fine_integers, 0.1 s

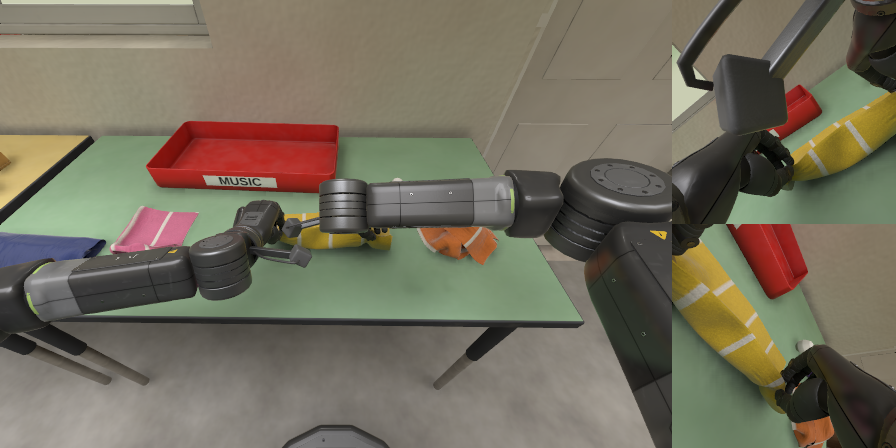R 520 -77 67, 1 -41 -91, 100 -1 1, 0, tips 16 44 122, 21 58 125, 4 57 124, -13 54 122, -28 56 109. L 524 124 72, 41 -6 -91, -91 2 -42, 0, tips 16 -44 123, 22 -55 126, 4 -54 124, -13 -49 121, -28 -52 109. Base. Head 0 40. Camera 141 0 513, 68 0 -74, 0 -100 0
52010,-7671,6699,19945,19764,-4153,0,1563,4389,12150,2127,5776,12487,394,5714,12403,-1262,5377,12155,-2784,5608,10907,52364,12385,7233,-19740,20391,-4976,0,1600,-4370,12273,2167,-5549,12560,386,-5367,12389,-1274,-4947,12129,-2757,-5167,10920,0,0,0,8,6979

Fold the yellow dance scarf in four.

50189,-7658,5246,19951,19765,-4201,7,1638,4914,11936,2027,5265,12312,404,5673,12415,-1263,5407,12157,-2777,5605,10908,50521,12442,5809,-19753,20392,-4946,0,1599,-5164,11927,2028,-4805,12302,398,-5230,12320,-1275,-4940,12130,-2750,-5163,10921,-2,-1,0,18,6978
